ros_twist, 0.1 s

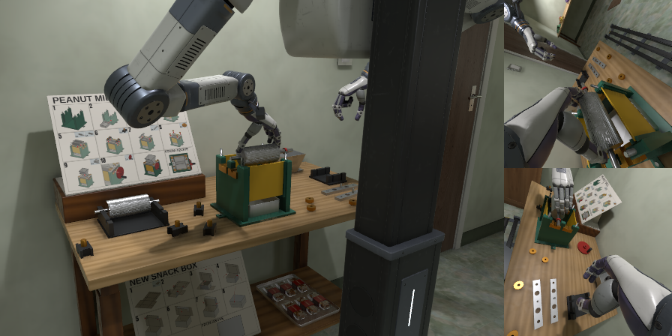R 406 -389 1048, 0 0 -100, 58 82 1, 39, tips 15 20 124, 23 73 125, 6 73 125, -10 41 66, -22 39 59. L 389 -4 987, 38 0 -93, 2 100 1, 96, tips 16 16 121, 22 -114 119, 5 -113 124, -12 -106 122, -28 -104 102. Base. Camera -586 644 1261, 81 -52 -28, -54 -84 1

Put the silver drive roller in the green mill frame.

right_twist: {linear: {x: 0.000, y: 0.000, z: 0.000}, angular: {x: 0.00, y: 0.00, z: 0.00}}
right_gripper: {position: 0.038}
right_thumb: {thumb_x: 0.000, thumb_y: 0.000, thumb_z: 0.000}
right_index: {index_x: 0.000, index_y: 0.000, index_z: 0.000}
right_middle: {middle_x: 0.000, middle_y: 0.000, middle_z: 0.000}
right_ring: {ring_x: 0.000, ring_y: 0.000, ring_z: 0.000}
right_little: {little_x: 0.000, little_y: 0.000, little_z: 0.000}
left_twist: {linear: {x: 0.001, y: -0.001, z: -0.037}, angular: {x: -0.01, y: 0.02, z: 0.03}}
left_gripper: {position: 0.096}
left_thumb: {thumb_x: 0.000, thumb_y: 0.000, thumb_z: 0.000}
left_index: {index_x: 0.000, index_y: 0.000, index_z: 0.000}
left_middle: {middle_x: 0.000, middle_y: 0.000, middle_z: 0.000}
left_ring: {ring_x: 0.000, ring_y: 0.000, ring_z: 0.000}
left_little: {little_x: 0.000, little_y: 0.000, little_z: 0.000}
cmd_vel: {linear: {x: 0.000, y: 0.000}, angular: {z: 0.00}}
